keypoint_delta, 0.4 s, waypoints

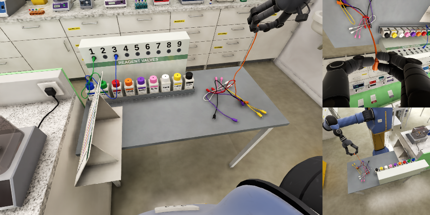R 377 273 641, -35 84 42, -94 -29 -20, 5, tips 0 -16 157, 15 9 160, -15 14 159. Base. Camera 1509, 0 77 64, 100 1 0

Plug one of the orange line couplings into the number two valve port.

R491446496481493502491495500t500510494i500492495m500492495 B500500500
